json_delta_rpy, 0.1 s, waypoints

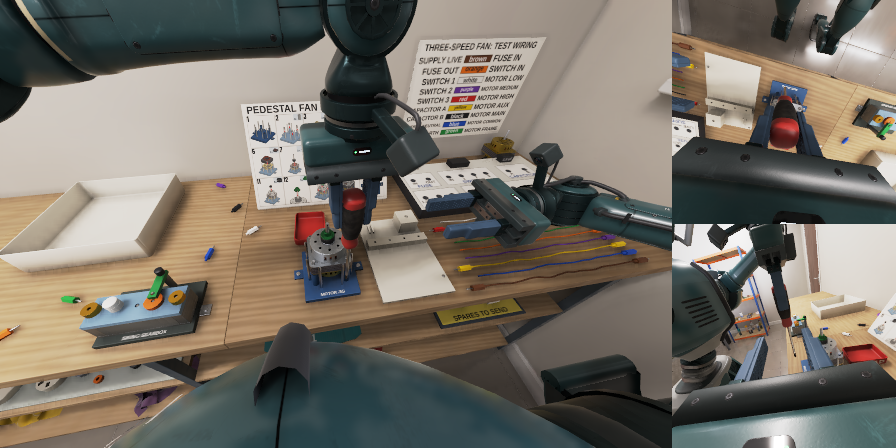R 326 -215 240, 0 100 0, 100 0 0, 48. L 328 -72 263, 0 -1 -100, -3 100 -1, 29. Base. Head -10 45. Camera 110 -13 472, 70 -12 -71, -17 -99 0

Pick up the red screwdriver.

{"right": {"position": {"x": 0.3, "y": 0.9, "z": 0.0}, "rotation": {"roll": 0.1, "pitch": 0.0, "yaw": 0.1}}, "left": {"position": {"x": 0.6, "y": 0.4, "z": 9.5}, "grip": 0.00}, "base": {"forward": -0.1, "left": -0.7, "turn_left": 0.0}, "head": {"pan": 0.1, "tilt": 0.0}}
